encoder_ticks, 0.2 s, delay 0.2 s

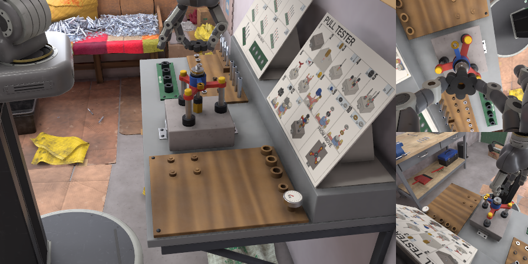R joints 38 12 34 114 -26 67 -173, 508 -52 282, -2 0 -100, -90 44 2, 42, tips 0 -35 176, 30 95 176, 0 30 178, -30 94 176. Torso joints 777. Camera 220 -1124 716, 22 81 -55, 97 -26 0
2483,2183,2433,3349,1756,2810,80,42,0,-35,176,30,95,176,0,30,178,-30,94,176,777

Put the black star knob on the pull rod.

2478,2198,2434,3355,1758,2790,84,27,0,-23,173,30,95,176,0,12,173,-30,94,176,777
